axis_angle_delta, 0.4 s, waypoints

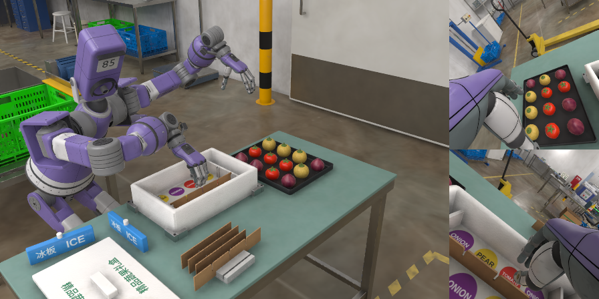R 519 -1 109, 11 -2 -99, 97 -22 11, 14, tips 15 33 124, 21 61 125, 4 61 126, -12 62 122. L 480 392 302, 0 0 -100, -100 0 0, 96, tips 15 12 123, 21 -106 124, 4 -106 125, -13 -107 122. Base. Camera 1219 -1127 905, -42 79 -46, 89 45 -4

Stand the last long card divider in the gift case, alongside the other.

right position: 5.6 -6.2 2.5; rotation: -0.51 -0.62 -0.59 0.9; thumb: 0.0 -0.1 0.0; index: 0.0 0.1 0.0; middle: 0.0 0.0 0.0; ring: 0.0 0.0 0.0
left position: 0.0 0.0 0.0
